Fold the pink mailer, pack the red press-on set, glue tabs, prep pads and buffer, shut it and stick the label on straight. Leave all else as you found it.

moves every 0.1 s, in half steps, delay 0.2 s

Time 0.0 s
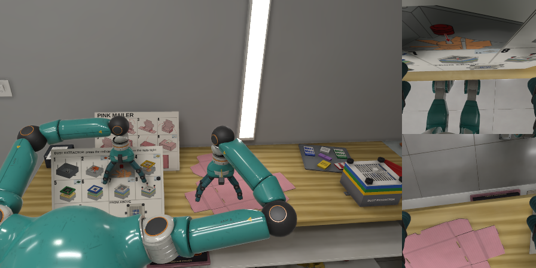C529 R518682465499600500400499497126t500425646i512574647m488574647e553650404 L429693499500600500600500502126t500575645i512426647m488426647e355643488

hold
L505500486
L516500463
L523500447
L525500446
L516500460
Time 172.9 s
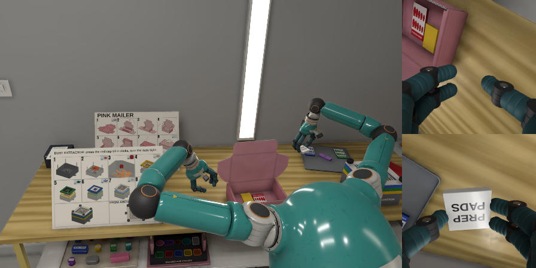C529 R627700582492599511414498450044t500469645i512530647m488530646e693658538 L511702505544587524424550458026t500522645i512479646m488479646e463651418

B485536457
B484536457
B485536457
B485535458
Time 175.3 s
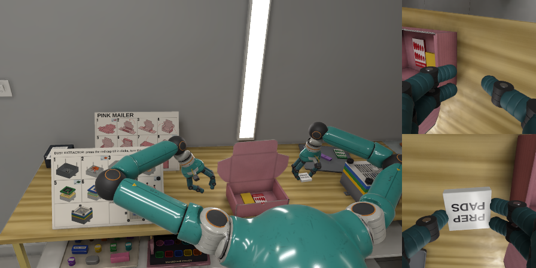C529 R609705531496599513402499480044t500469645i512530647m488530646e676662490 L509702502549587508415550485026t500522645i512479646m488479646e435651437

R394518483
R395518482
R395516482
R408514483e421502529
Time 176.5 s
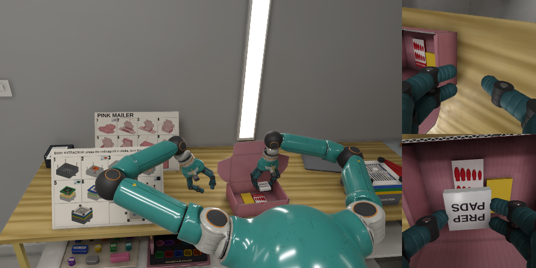C529 R570714524497599512402499481044t500469645i512530647m488530646e645667505 L509702502549587509415550485026t500522645i512479646m488479646e435651437

R500570500
R500556500
R500538500
R500520500
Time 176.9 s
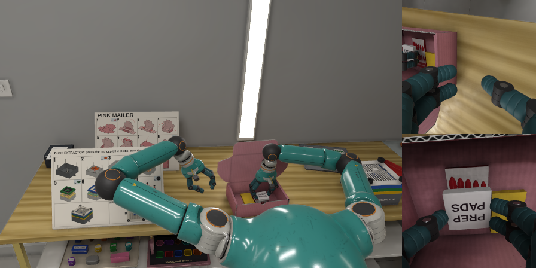C529 R570728524497599512402499481044t500469645i512530647m488530647e646675505 L509702502549587508415550485026t500522645i512479646m488479646e435651437

Rt500507499i500494499m500495499
Rt500502500i500498500m500498500
Rt500499500i500501500m500501500
Rt500498500i500502500m500502500
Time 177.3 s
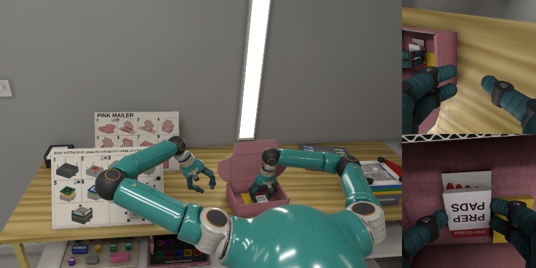C529 R570730524496599512402499481044t500468646i512530647m488530647e646676505 L509702502549587509415550485026t500522645i512479646m488479646e435651437

Rt500497500i500504500m500504500
Rt500496500i500504500m500505500
Rt500494500i500507500m500507500
hold
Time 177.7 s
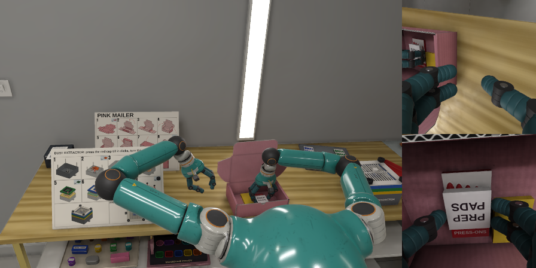C529 R570731524496599512402499481051t500465646i512533647m488533647e646676505 L509702502549587508415550485026t500522645i512479646m488479646e435651437

hold
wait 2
R500498500
R500496500
R500494500
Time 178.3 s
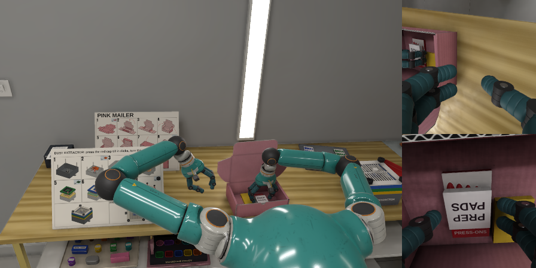C529 R570731524496599512402499481061t500460646i512538647m488539647e646676505 L509702502549587508415550485026t500522645i512479646m488479646e435651437

R500490500
R500468500
R504442499t500504500i500496500m500496499e500462500
R518424498t500505500i500495500m500495499
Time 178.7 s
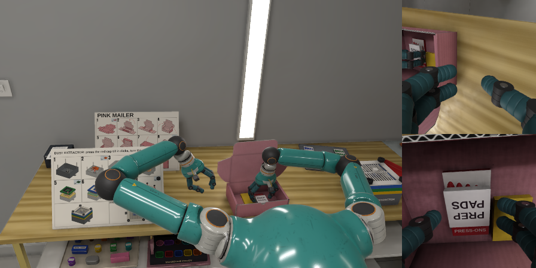C529 R570729524496599512402499481061t500460646i512539647m488539647e646676505 L509702502549587508415550485026t500522645i512479646m488479646e435651437

R537422500t500505500i500495500m500495500
R566440501497498500500t500505500i500495500m500495500
R592462500496496499500t500505500i500495500m500495500
R605476499t500502500i500499500m500499500
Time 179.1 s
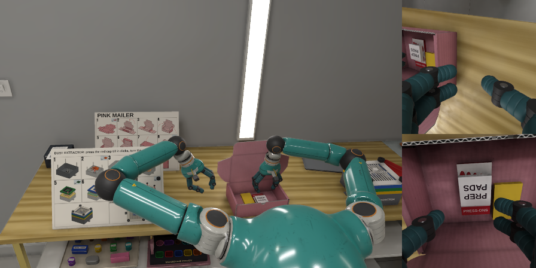C529 R575713524496599512402499480052t500465646i512534647m488534647e653666503 L509702502549587509415550485026t500522645i512479646m488479646e435651437

R605478499496498499500t500504499i500497499m500497499
R605478499496496499500t500502500i500497500m500497500e581480448
R603478500t500503500m500498500
R603478500497498497500t500506499i500495500m500496500
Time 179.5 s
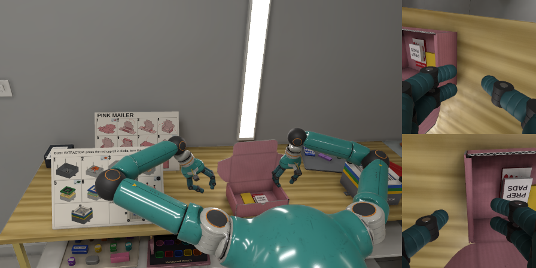C529 R598707524496599510403498478044t500469645i512531646m488531646e672663493 L509702502549587509415550485026t500522645i512479646m488479646e435651437

R605478499497496497500t500500501i500499500m500499500
R605476499496496499500t500499500
R605476499
R603476500497498497500i500501500
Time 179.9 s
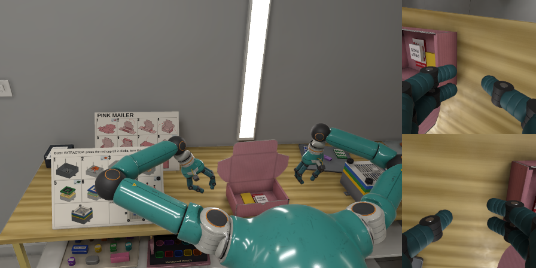C529 R621702524497600508403499475038t500472645i512527647m488528646e687659479 L509702502549587508415550485026t500522645i512479646m488479646e435651437

R603478500497498497500t500499500
R605478499496498499500
R605476499496496499500
R603476500
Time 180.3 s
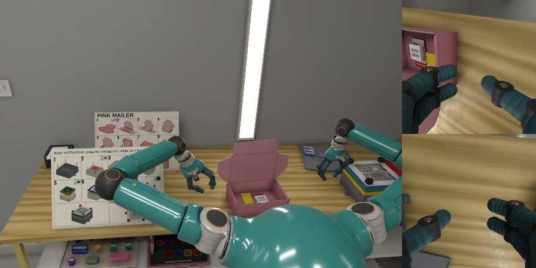C529 R644697524497600506404499474040t500471645i512528647m488528646e696656465 L509702502549587509415550485026t500522645i512479646m488479646e435651437

R603478500499498499500
R603478497496498499500
R603476497496496499500
R603476500497496497500
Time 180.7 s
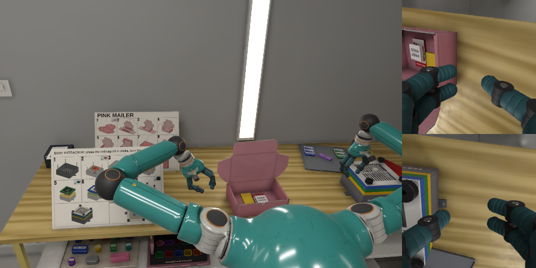C529 R664693524497600505404499472040t500470645i512528647m488528646e699653457 L509702502549587509415550485026t500522645i512479646m488479646e435651437

R600478500
R588480499499498499500
R571484499499498499500
R540492499
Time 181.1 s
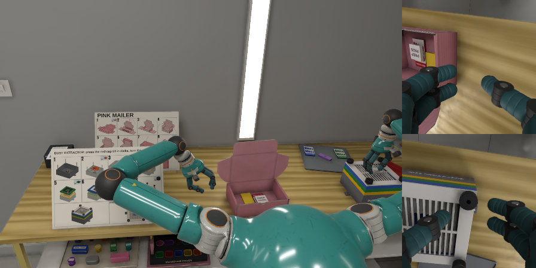C529 R686688524498600502405499469040t500470645i512528647m488528646e700652452 L509702502549587509415550485026t500522645i512479646m488479646e435651437

R514498500
R501500501499500499500
hold
hold
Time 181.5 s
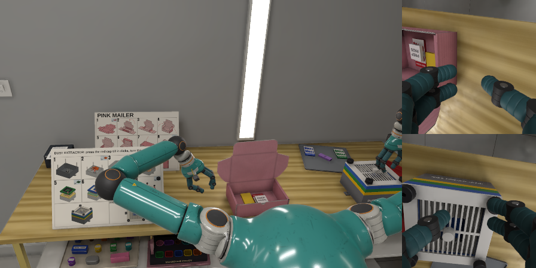C529 R696685524498600502405499468040t500470645i512528647m488528646e700652452 L509702502549587509415550485026t500522645i512479646m488479646e435651437

hold
hold
B502499504
B508495515
B515490530
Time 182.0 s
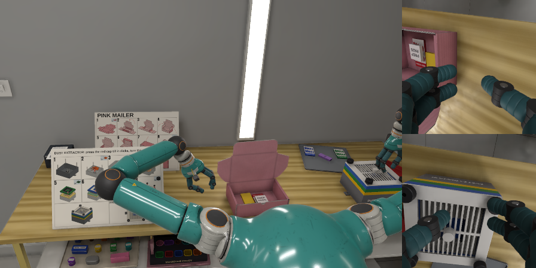C529 R696685524498600501405499468040t500470645i512528647m488528646e700652453 L509702502549587509415550485026t500522645i512479646m488479646e435651436

R501504504 B523486545
B529484557
B534482565
B535481569
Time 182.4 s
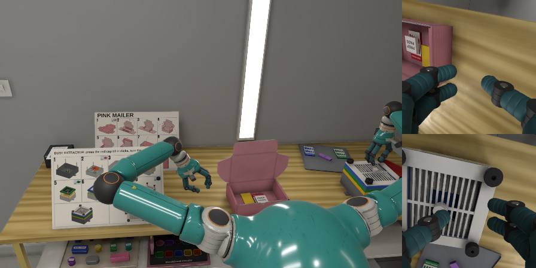C529 R686685544498600501409499459040t500470645i512528647m488528646e696652478 L502702503548587514417550476026t500522645i512479646m488479646e436651429

B535481569
B533482564
B528484556
B522487544
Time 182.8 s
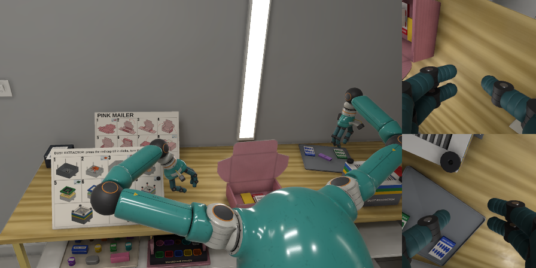C529 R659686581498600501419499441040t500470645i512528647m488528646e683652519 L488702503544587523423550459026t500522645i512479646m488479646e438651417

B514491529
B507496514
hold
hold
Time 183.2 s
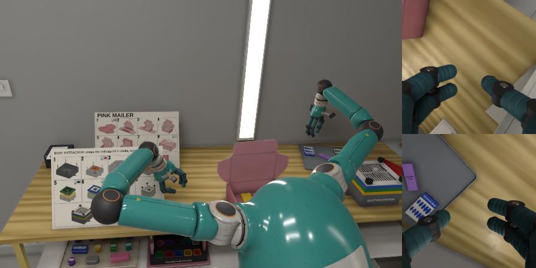C529 R641686599498600500427499432040t500470645i512528647m488528646e674652535 L480703502541587528429550451026t500522645i512479646m488479646e440651412

hold
hold
hold
hold
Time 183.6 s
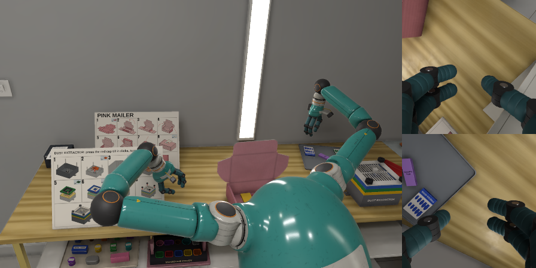C529 R640685599498600501427499432040t500470645i512528647m488528646e674652536 L479702501541587528429550451026t500522645i512479646m488479646e440651411

hold
R520516511
R541534524
R557548530
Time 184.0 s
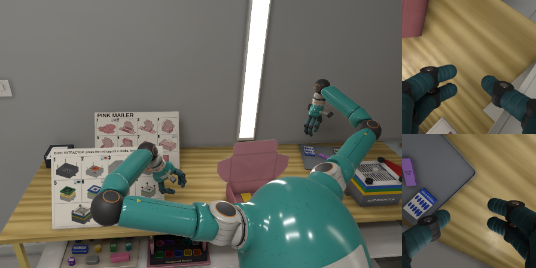C529 R640686600498600501427499432040t500470645i512528647m488528646e674652536 L479702502541587528429550450026t500522645i512479646m488479646e440651411

R567554534
R573556537
R571558539
R570558540
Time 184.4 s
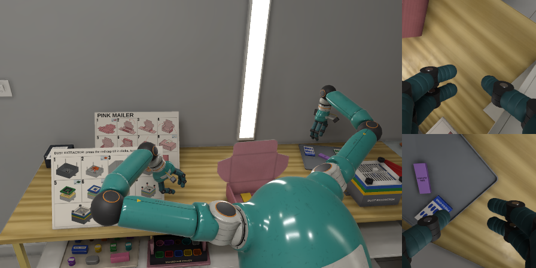C529 R654697607498600500427499432040t500470645i512528647m488528646e675653536 L479702502541587528429550451026t500522645i512479646m488479646e440651411

R568558539
R561550532
R548540525501502499500
R527522515
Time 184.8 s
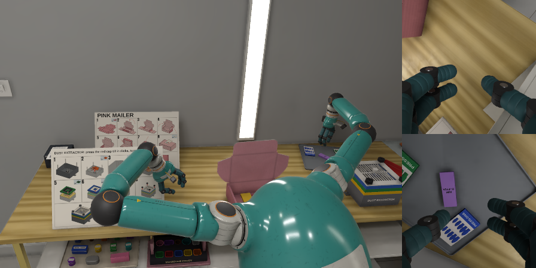C529 R670711616498600501427499432040t500470645i512528647m488528646e671659541 L479702502541587528429550450026t500522645i512479646m488479646e440651411

hold
hold
hold
hold
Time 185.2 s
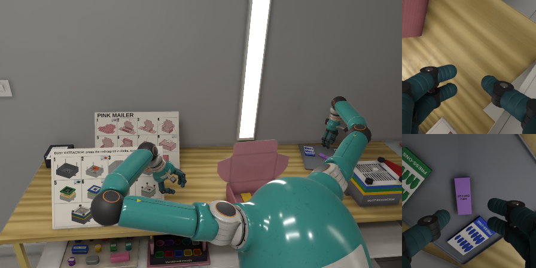C529 R674713619498600501426499432040t500470645i512528647m488528646e670661543 L479702502541587528429550450026t500522645i512479646m488479646e440651411

hold
R500522506
R502544513
R502562518
R502568518
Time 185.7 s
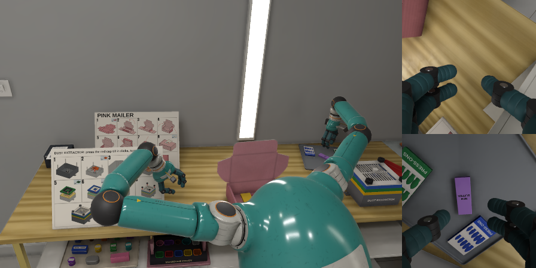C529 R674715619498600502426500433040t500470645i512528647m488528646e669662543 L479702502541587528429550451026t500522645i512479646m488479646e440651411

R500562511
R500548506500498500500
R501536501
R500526500
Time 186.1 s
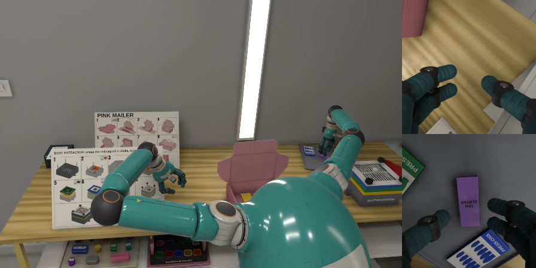C529 R674730622498600501426499433040t500470645i512528647m488528646e666670547 L479702502541587528429550450026t500522645i512479646m488479646e440651411

R499514499
hold
hold
Rt500504500i500496500m500496500
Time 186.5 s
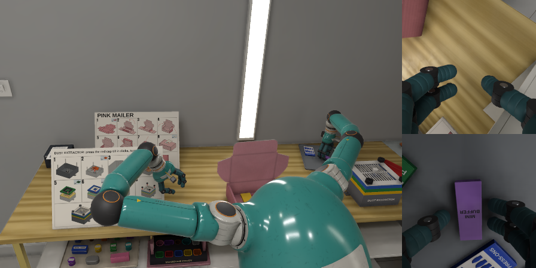C529 R674734622498600501427499432040t500470645i512528646m488528646e666671547 L479702502541587528429550451026t500522645i512479646m488479646e440651411

Rt500512500i500488500m500489500
Rm500489500
Rt500503500i500499500m500499500
Rt500504498i500498499m500498499
Rt500507497i500496498m500495498
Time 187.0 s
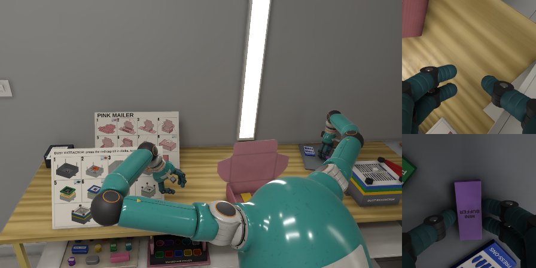C529 R674734622498600501427500432024t500479646i512520647m488520647e666671547 L479702502541587528429550450026t500522645i512479646m488479646e440651411

R500498500t500508497i500493498m500493498
R500474497
R497444494
R493426487
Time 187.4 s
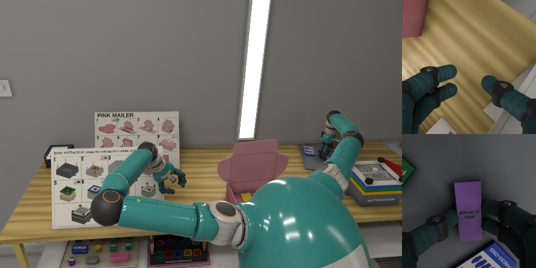C529 R674734622498600501427499432022t500480645i512520646m488520646e666671547 L479702502541587528429550450026t500522645i512479646m488479646e440651411

R487422482
R470428474500502500500
R451440464500504500500
R433458451501504501500
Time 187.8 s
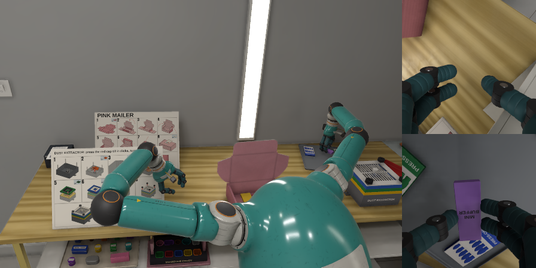C529 R672720620498600501427500432022t500480645i512519646m488520646e669664544 L479702502541587528429550450026t500522645i512479646m488479646e440651411

R422472446501504501500
R416480443499506501500
R414482445500506503500
R414484445500504503500
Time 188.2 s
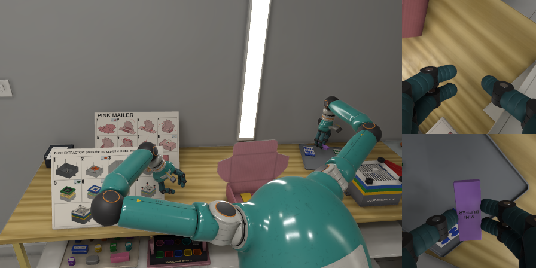C529 R656709608498600502424500435022t500480645i512519646m488520646e677653534 L479702502541587528429550451026t500522645i512479646m488479646e440651411

R414484445500504503500
R414482447500506503500
R416480446
R416482446500504503500
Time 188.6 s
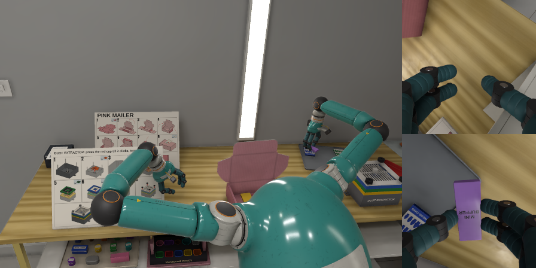C529 R638706596497600503422499438022t500480645i512519646m488520646e678649530 L479702502541587528429550450026t500522645i512479646m488479646e440651411

R417484447501506501500
R426484453
R442486463500504503500
R467494479
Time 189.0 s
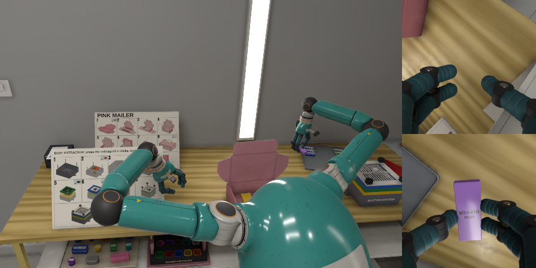C529 R622702585497600503420499440022t500480645i512519646m488520646e677649531 L479702502541587528429550450026t500522645i512479646m488479646e440651411

hold
hold
hold
B498501496
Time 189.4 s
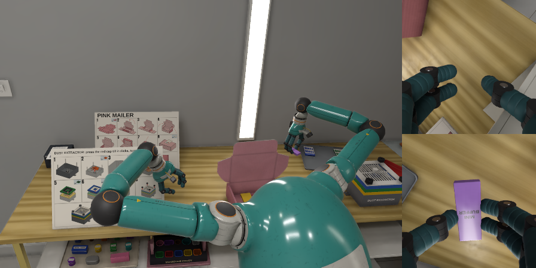C529 R614700580496600503419498442022t500480645i512519646m488520646e676651533 L479702502541587528429550451026t500522645i512479646m488479646e440651411

B492505485
R501498499 B485511469
B478517454
B472521443
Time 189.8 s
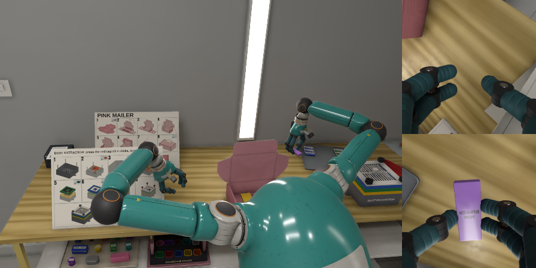C529 R618701577496600503417498444022t500480645i512519646m488520646e680651525 L481703503542587527427550453026t500522645i512479646m488479646e439651414

B468524435
B467526431
B468526432
B470523437
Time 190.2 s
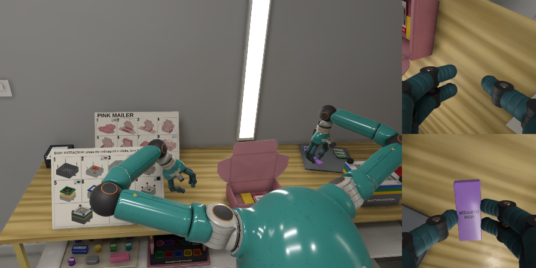C529 R638700556496600504410498457022t500480645i512519646m488520646e691651498 L491702503545587520421550464026t500522645i512479646m488479646e436651421

B475519446
R500502503499500499500 B480515458
B487509474
B495504489
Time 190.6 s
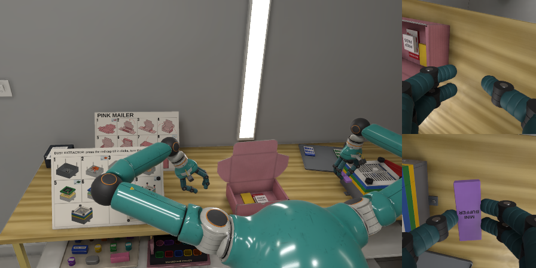C529 R659700523497600505403498477022t500480645i512519646m488520646e699651454 L505702502549587511415550481026t500522645i512479646m488479646e434651434

hold
hold
hold
hold
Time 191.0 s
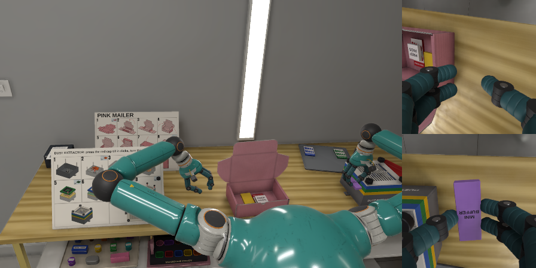C529 R661700518498600504402499480022t500480645i512519646m488520646e699651450 L507702502549587509415550484026t500522645i512479646m488479646e434651436

hold
hold
hold
R470504502
R438506506
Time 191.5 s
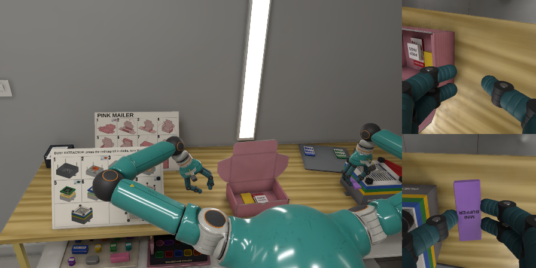C529 R661700518498600504402499480022t500480645i512519646m488520646e699651450 L507702502549587509415550484026t500522645i512479646m488479646e434651435

R414510511
R403512511
R395512510
R395512510e453538585
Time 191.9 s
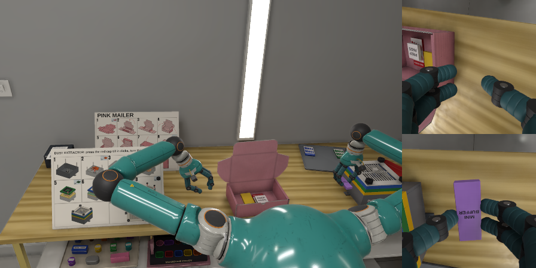C529 R650701519498600504402499480022t500480645i512519646m488519646e698657459 L507702502549587509415550484026t500522645i512479646m488479646e434651435

R395512510501500501500
R397512511
R397512511e436514572
R397512511e432498565
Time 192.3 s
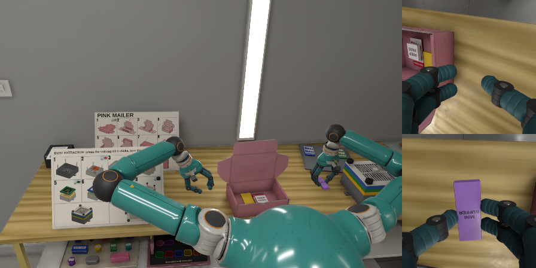C529 R627704521498600504402499480022t500480645i512519646m488519646e688666477 L507703502549587509415550484026t500522645i512479646m488479646e434651436

R394512511e429492559
R395514510e419498558
R395510510e414506553
R397512511e412510548
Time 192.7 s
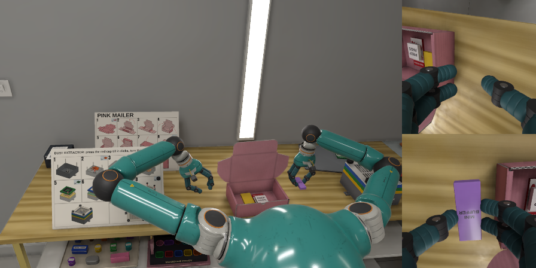C529 R602707523498600504402499480022t500480645i512519646m488519646e668667496 L507702502549587509415550484026t500522645i512479646m488479646e434651435

R395512510e410508541
R395512510e409506534
R395510510
R398512510
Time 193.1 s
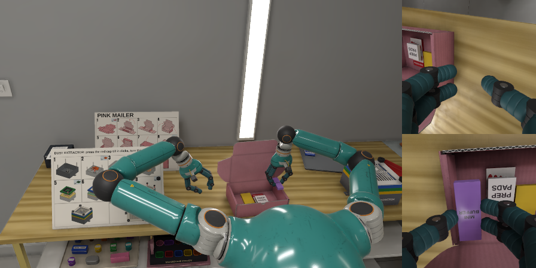C529 R579709525498600503402499480022t500480645i512519646m488519646e648669505 L507702502549587509415550484026t500522645i512479646m488479646e434651435

R411510508
R429508507
R460504503
hold
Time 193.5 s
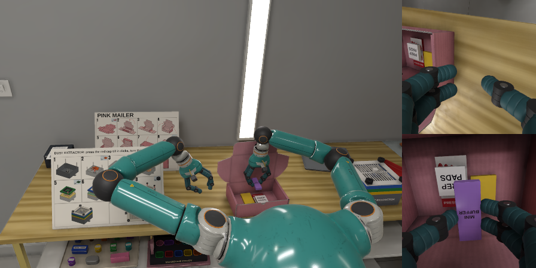C529 R558711527499600503402499480022t500480645i512519646m488519646e629670508 L507702502549587509415550484026t500522645i512479646m488479646e434651435

hold
Rt500506499m500494498
R500504500
R500528500
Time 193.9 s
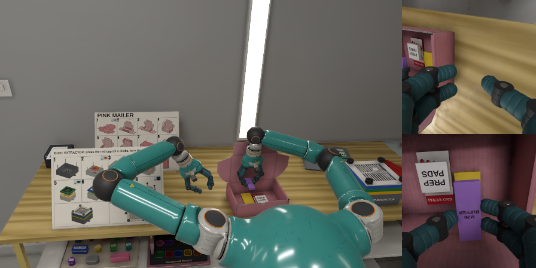C529 R555712527498600504402499480022t500480645i512519646m488519646e628670508 L507702502549587509415550484026t500522645i512479646m488479646e434651435

R500556500
R500574500
R500574500e507534498
R500558500
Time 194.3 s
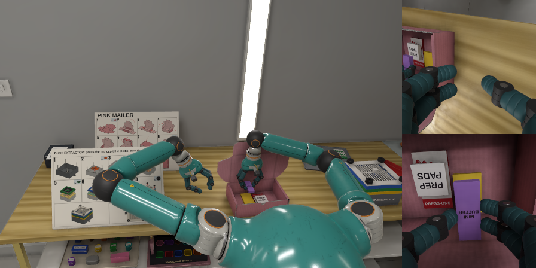C529 R555718527498600504402499480022t500480645i512519646m488519646e628673508 L507702502549587509415550484026t500522645i512479646m488479646e434651435

R501538499
R500518500
R500506500t500506498i500495499m500495499
Rt500502500i500498500m500498500
